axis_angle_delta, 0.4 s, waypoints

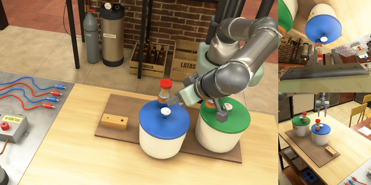R 619 -220 266, -39 -50 -78, 78 -62 0, 46. Base. Camera 1199 -260 803, -73 -10 -68, -18 98 6

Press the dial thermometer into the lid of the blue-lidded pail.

position: 0.4 0.6 1.8; rotation: 0.05 0.71 -0.71 0.1
base: 0.0 0.0 0.0
